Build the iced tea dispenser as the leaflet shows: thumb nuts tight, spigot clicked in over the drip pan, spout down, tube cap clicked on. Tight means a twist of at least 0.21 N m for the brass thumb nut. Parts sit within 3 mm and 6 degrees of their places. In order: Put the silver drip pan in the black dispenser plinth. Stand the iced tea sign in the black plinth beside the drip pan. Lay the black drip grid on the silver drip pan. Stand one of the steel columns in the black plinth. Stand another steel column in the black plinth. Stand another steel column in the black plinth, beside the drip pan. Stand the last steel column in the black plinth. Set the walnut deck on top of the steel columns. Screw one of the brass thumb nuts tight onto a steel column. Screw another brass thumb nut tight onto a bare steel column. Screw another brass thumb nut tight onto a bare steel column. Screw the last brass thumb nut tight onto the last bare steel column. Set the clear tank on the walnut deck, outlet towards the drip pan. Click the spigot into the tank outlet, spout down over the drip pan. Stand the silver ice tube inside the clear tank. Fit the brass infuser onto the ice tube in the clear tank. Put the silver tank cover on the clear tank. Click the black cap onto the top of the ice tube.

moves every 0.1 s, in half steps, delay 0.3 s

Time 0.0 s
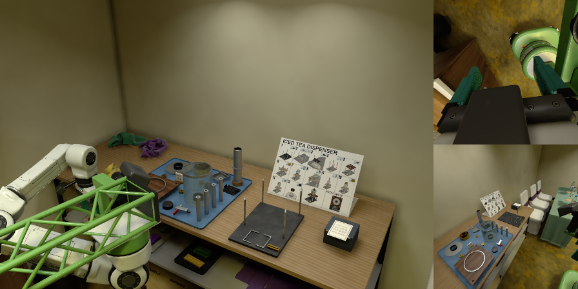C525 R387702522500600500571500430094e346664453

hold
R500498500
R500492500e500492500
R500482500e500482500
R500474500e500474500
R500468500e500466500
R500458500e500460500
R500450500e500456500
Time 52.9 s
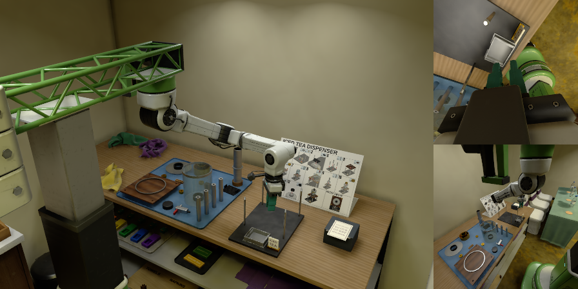C525 R548728569495600500505500400017e501673635

R471532605502568504500
R473530606502568502500e446466550
R473530606504568502500e448462546
R473532606504568502500e447464542
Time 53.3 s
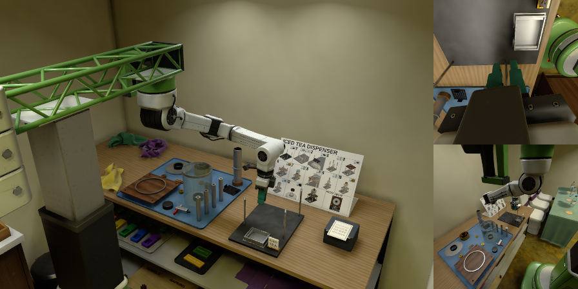C525 R542735591493600504457500410017e489668648

R473532606504568502500
R473530606504566502500
R473530606504566500500
R473532606504568500500
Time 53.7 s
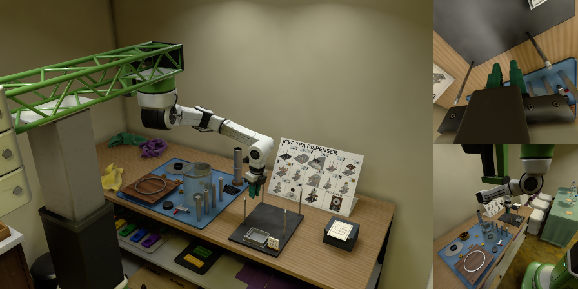C525 R536741613494599508419500441017e477661658

R473532606504568500500e449470524
R473530604504568500500e451470520
R473530604504568498500e452476516
R475530602502568498500
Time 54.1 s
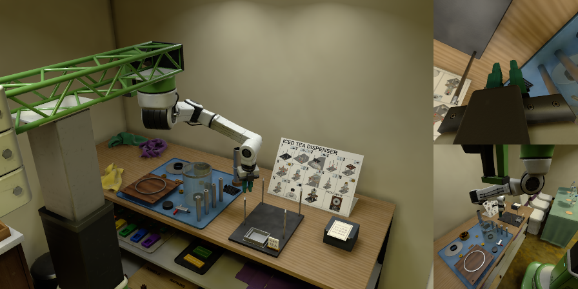C525 R530748635498599513401500485017e466656664

R479532592502568498500
R482530578504564498500
R487526553502546498500
R490520529502524498500
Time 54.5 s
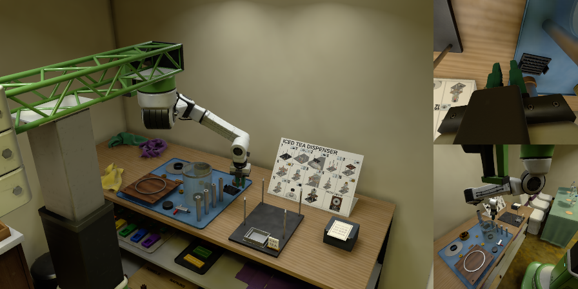C525 R525755656505599514406500533017e456651667

R497514512500510498500
R499508506500506500500
R500504502
hold
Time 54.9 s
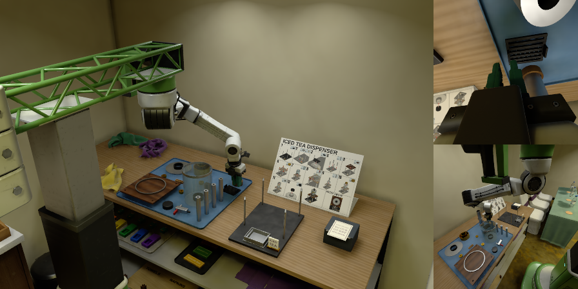C525 R522760668511599513422500562017e450652668

R500500500
hold
hold
hold
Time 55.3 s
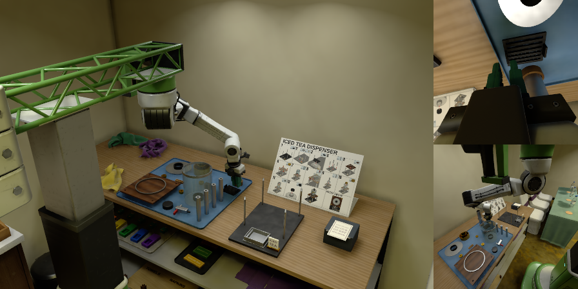C525 R521762669511599513424500564017e450653668

R500522502
R501542506e511526491
R501550506e511528489
R502540504
R498524500
hold
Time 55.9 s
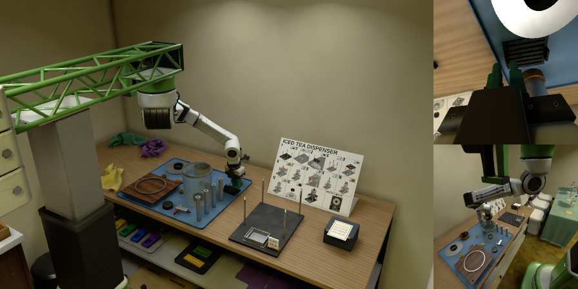C525 R522766670511599513424500564017e451656667

hold
R500498500500500498483
hold
hold
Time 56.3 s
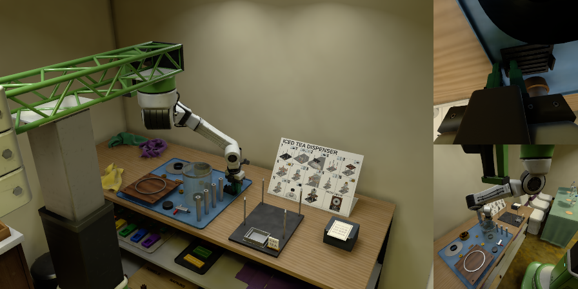C525 R521772670511599513424500564017e453660665

hold
hold
hold
hold
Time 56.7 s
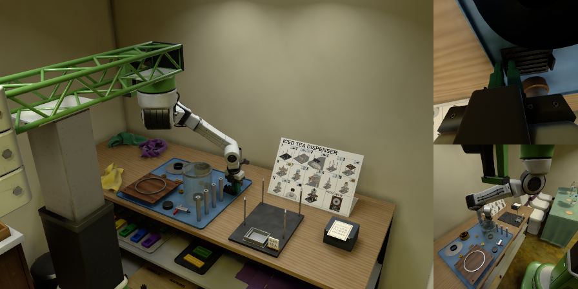C525 R522772670512598513424501564004e452659665

hold
R503480492500496500500
R506460485500490500500
R514438467500472500500
R522426452500452502500
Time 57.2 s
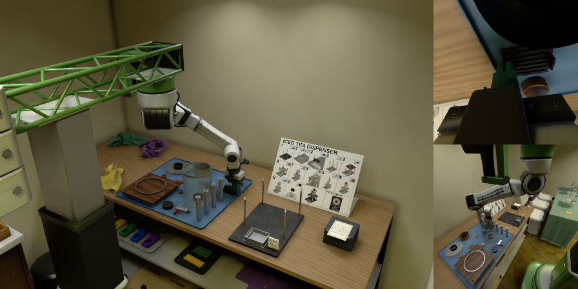C525 R522771670512598513423501564003e452659665

R528420439500436502500
R530418437500430502500e538468503
R530418433500430500500e546468500
R530418433500434502500e549474496
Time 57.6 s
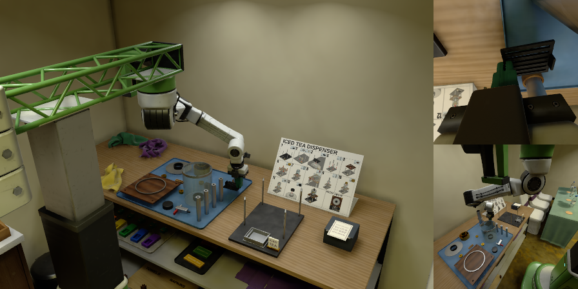C525 R525758663508598515410501543003e453653667

R531420431500436502500e549484492
R531420431500438500500e552482490
R529424427500436500500
R524428422500434500500
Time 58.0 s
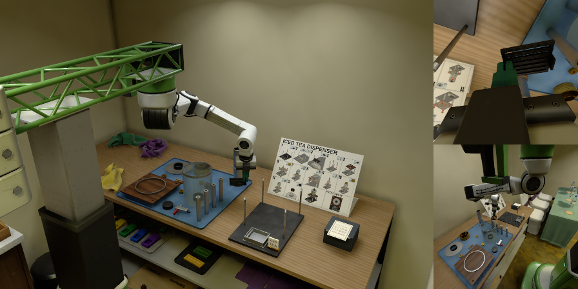C525 R531741649500598517400500496003e462647667

R518434416500430502500
R511440409500428502500e555498479
R502452400500430500500e551502478
R495462397500432500500e547510476
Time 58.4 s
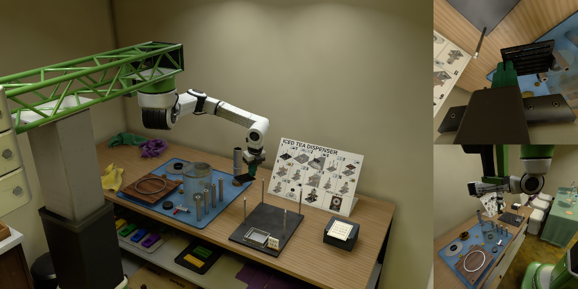C525 R537725634492598516413501451003e472644665

R485474393500434500500e544522473
R479486393500434502500e538534472
R473504392500432502500e534544470
R473518394500428500500e528552467
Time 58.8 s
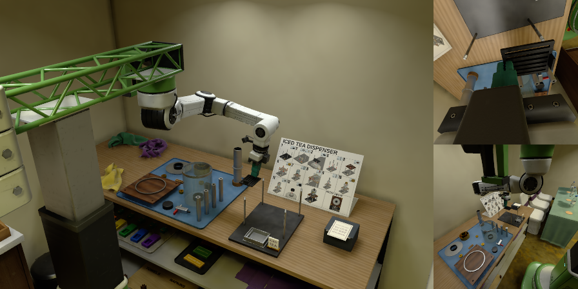C525 R538716613486598510447501415003e483645661

R474540402500424500500e516564468
R476562414498418500500e502576466
R484584436498418500500
R489596454500420500500
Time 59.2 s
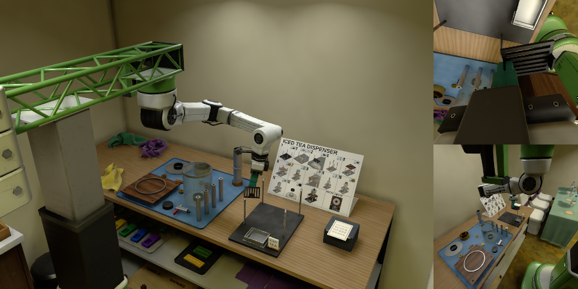C525 R533718591483598502494501400003e490653654

R495604475500426500500
R497606488500432500500e452572480
R500600496500440500500e454562482
R502588498500450498500e458552481
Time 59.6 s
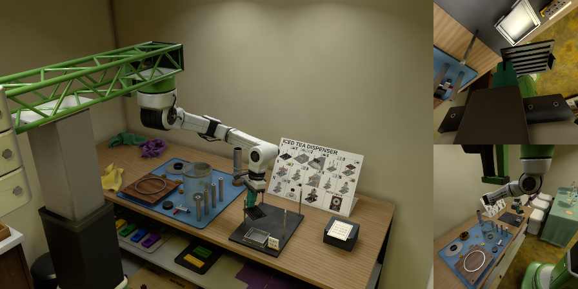C525 R530736578484598492549501413003e488670648

R502562500500464498500
R500538500500478498500
R500520500500488500500
R500510500500494500500
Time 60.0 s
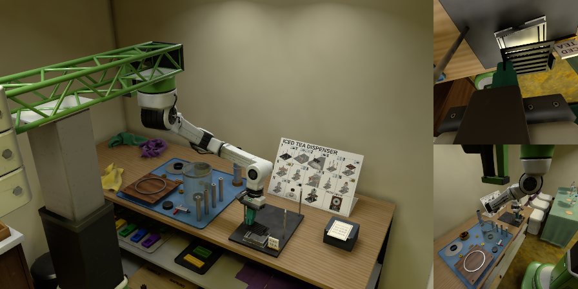C525 R530757577489598486581501442003e477686642

hold
R500500500
R500500500500500500500
hold
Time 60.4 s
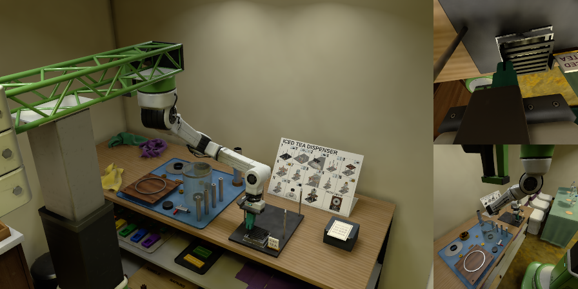C525 R530760578490598485585501447003e476688641

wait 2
R498504498
R498510498
R498510498
R500508498
R500510498
R500514500
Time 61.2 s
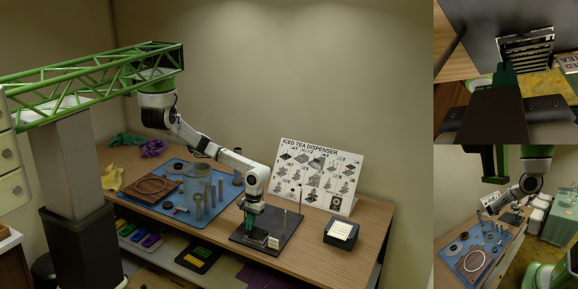C525 R530761577490598485585501447003e476688641

R500512500
R500506500
hold
R498500500
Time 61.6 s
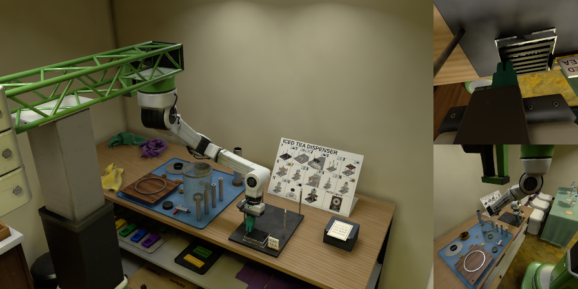C525 R530763577490598485585501447003e475689640

hold
R500500500
hold
R500500500500498500514
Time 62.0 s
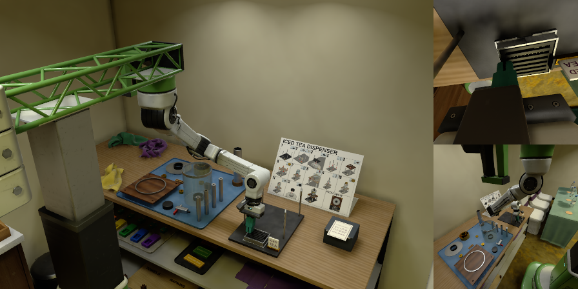C525 R530764577490598485585501447003e475689640

hold
hold
hold
hold
hold
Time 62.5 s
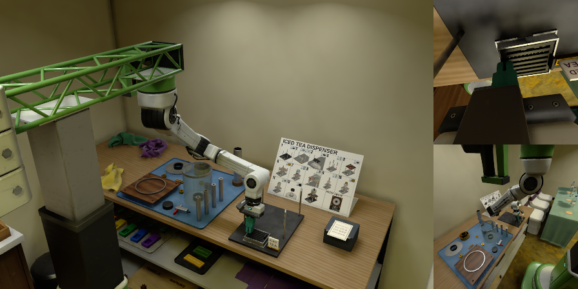C525 R530764577490598485585501447008e475690640

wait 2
R500476500500502500519
R498450502502506500500e510478519
R484428516502516498500e504460537
R466420534504526497500e490450549
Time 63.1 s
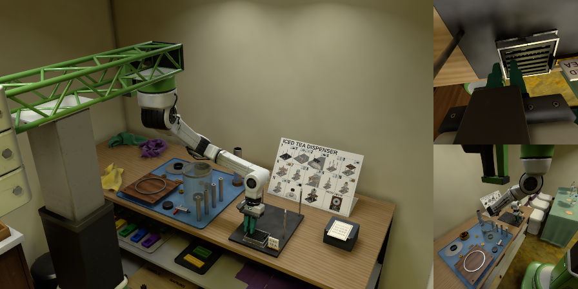C525 R529764577490598485585501447017e475690640

R452428550504532497500e471444557
R440444559504536497500
R433454570504538497500
R426462578502538496500
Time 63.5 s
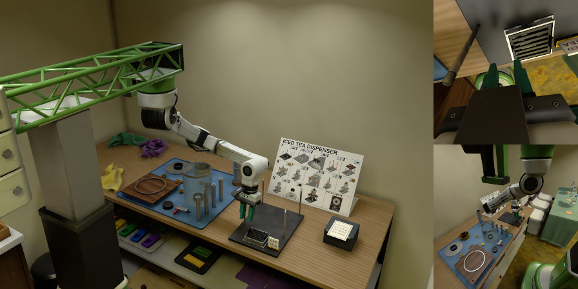C525 R525749582490599489577500436034e475683647

R429466586502536496500e417430556
R436470593502536496500e415422550
R449476601502536496500
R461482606502536496500
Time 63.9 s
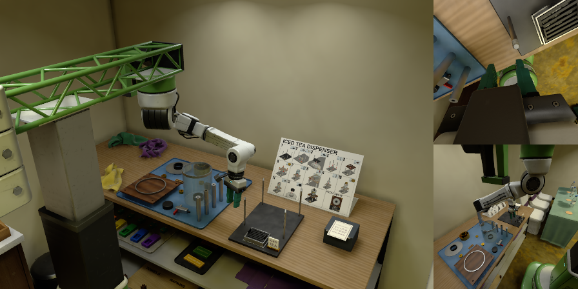C525 R511740597492599494557500418036e462671658

R474486612503536494500
R486490613503536494500
R496496614503536494500e446444510
R503502611501536494500e461454505
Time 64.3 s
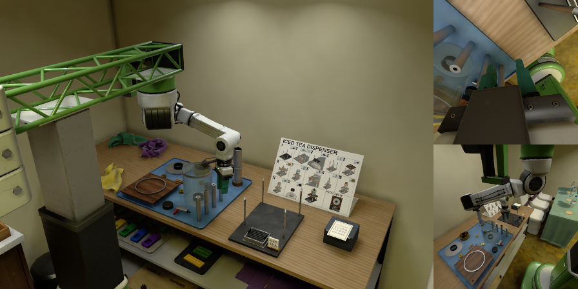C525 R501735618494600498534500406036e444655667

R504504597501534494500
R504506579501528494500
R504510553500518496500
R502512534500510498500
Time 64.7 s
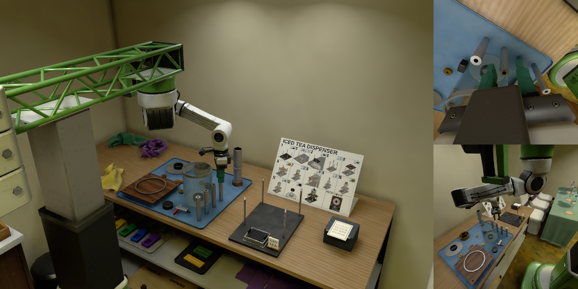C525 R500735641498600500509500400036e432644669

R502510516
R501504510500502500500
R500502504
hold
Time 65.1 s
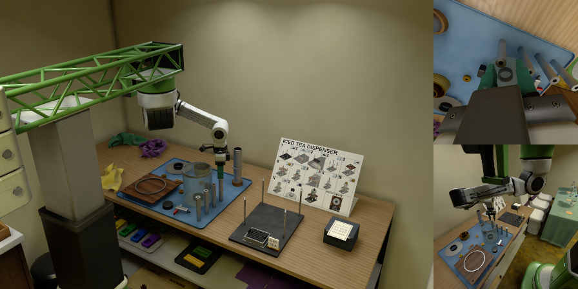C525 R500737651500600500497500400036e428642669

R500500500
hold
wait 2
R500514502
R502530504
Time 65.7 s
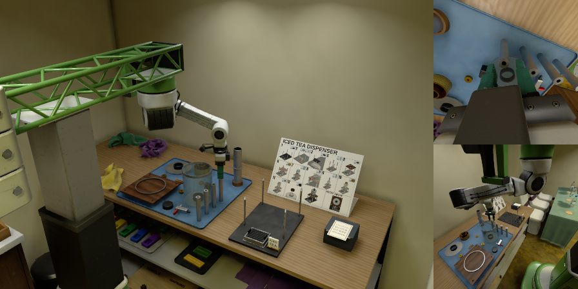C525 R500738652500600500497500400036e428643669

R502544504e510522497
R502548502
R500542500
R500532500
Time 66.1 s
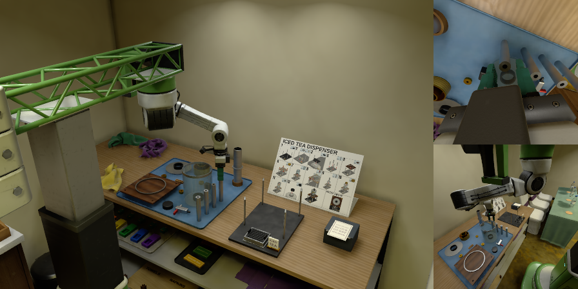C525 R500742653500600500497500400036e428645668

R498516502
R498506500
hold
R500498498502500500464
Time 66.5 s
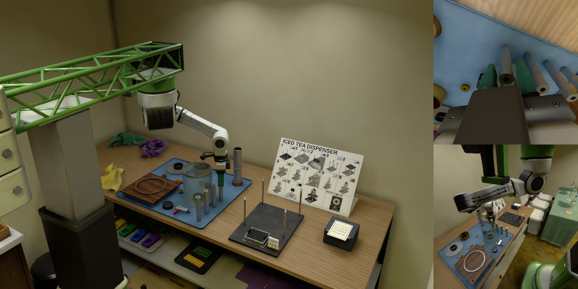C525 R500750653500600500497500400036e430650668

hold
hold
R500500500
hold
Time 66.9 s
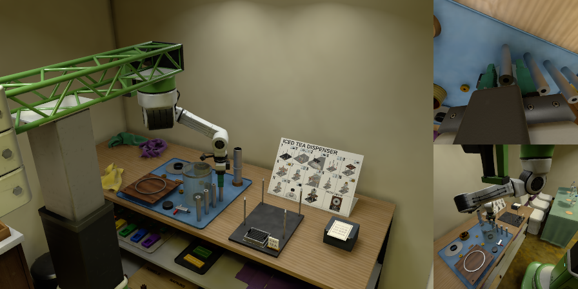C525 R500750653500600500497500400036e430650668

R500500500
hold
hold
hold
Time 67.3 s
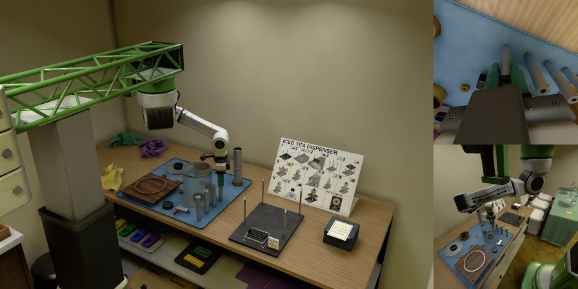C525 R500750653500600501497501400021e430650668

hold
R500488500
R500476500
R500458500
R506446497
R536440484e527470509
R569442466e561474511
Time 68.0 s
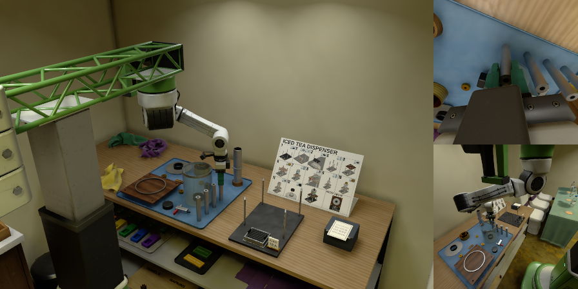C525 R500748653500600501497501400021e430649668

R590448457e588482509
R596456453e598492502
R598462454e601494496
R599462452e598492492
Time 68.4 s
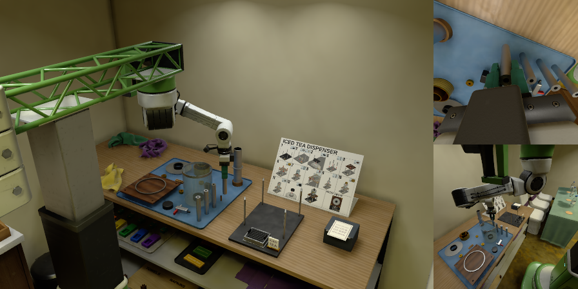C525 R507736650500600501497501400021e435643670

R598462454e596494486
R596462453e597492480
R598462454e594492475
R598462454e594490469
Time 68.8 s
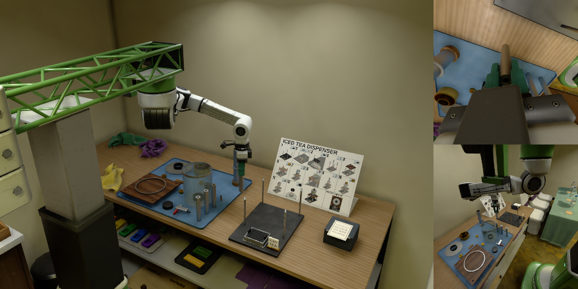C525 R528728641499600501497501400021e456641669

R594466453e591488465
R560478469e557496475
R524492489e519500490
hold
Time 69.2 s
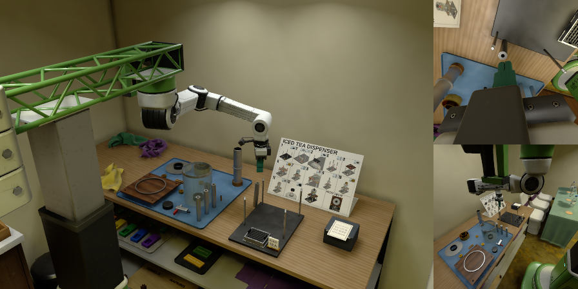C525 R548720631499600500497500400000e476640664

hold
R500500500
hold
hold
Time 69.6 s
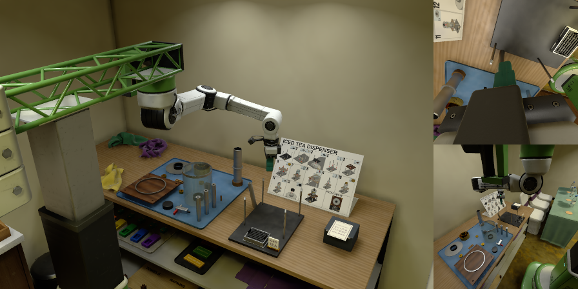C525 R556718628500600501497501400000e484639661

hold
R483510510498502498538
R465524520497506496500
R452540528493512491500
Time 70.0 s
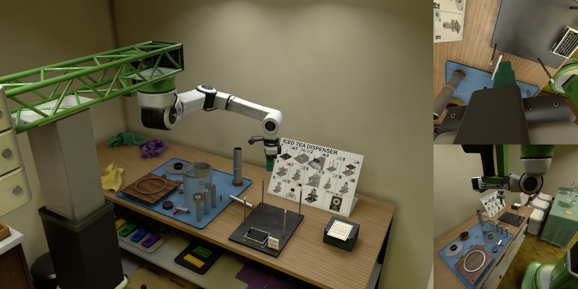C525 R556718628500600501497501400000e484639661

R450550532490520487500
R443562535486526484500e401544522
R439570537484528482500e398550514
R437576539484528482500
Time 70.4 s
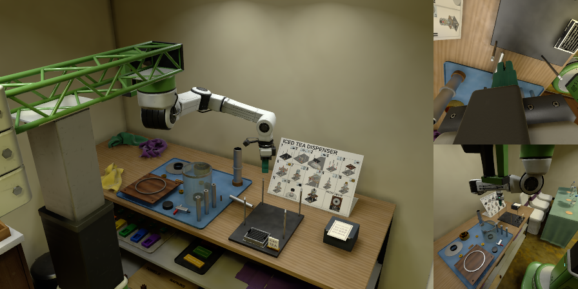C525 R549724632504600497490497401011e470645665

R435578538482528484500
R437576535482528486500
R442570531482528486500
R448564528483524488500
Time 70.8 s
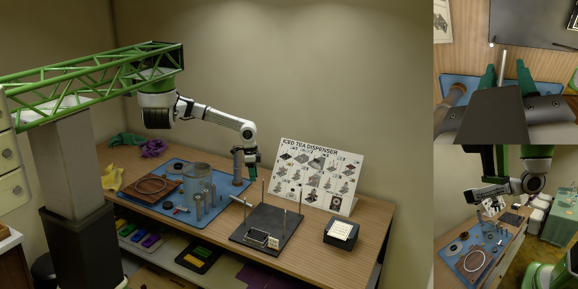C525 R538736639513598486472490404038e454653667

R457558525487520490500e460544477
R470546518493512495500e478530483
R480532512496506498500e489518491
R489518505
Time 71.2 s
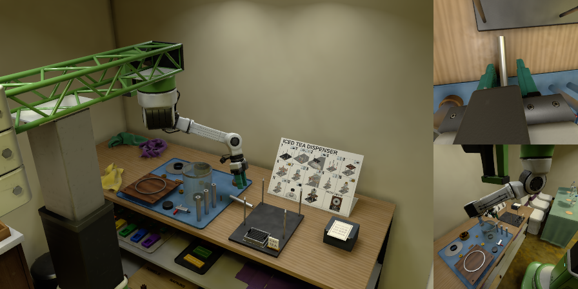C525 R526751645519593470454481413038e438667662

R496510503500502500500
hold
R498502500
hold
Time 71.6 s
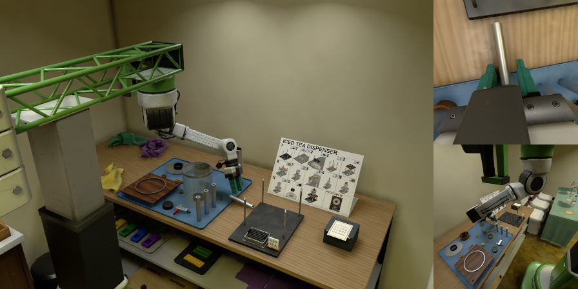C525 R521759648519592465448479417038e435672660

hold
hold
R500512500
R498528500
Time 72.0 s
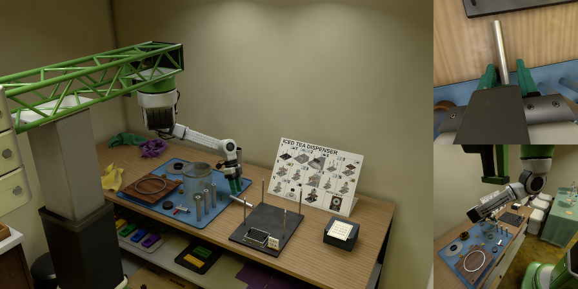C525 R521760648519592465447479418038e435672659

R498540498
R500544498
R500538500
R500528500
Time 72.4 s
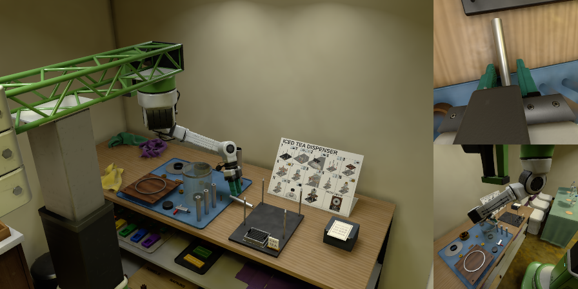C525 R520764648519592465447479418038e435674659

R500514500
R500504500
hold
R500498500500500500462
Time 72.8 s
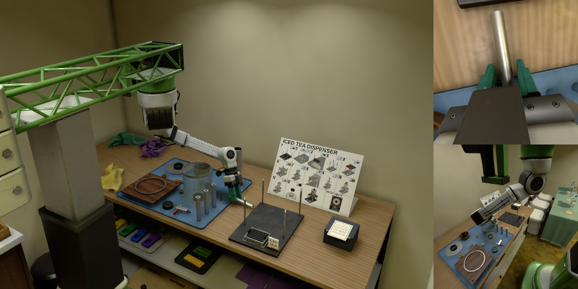C525 R520771648519592465447479418038e437679656

hold
hold
hold
hold
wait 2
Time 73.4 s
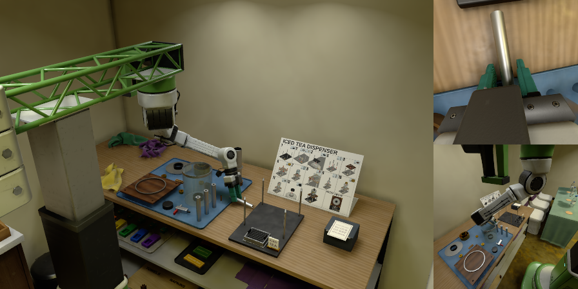C525 R520771648519592465447479418038e437679656

hold
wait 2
R500488500
R500476500e495482509
R500458500e490474515
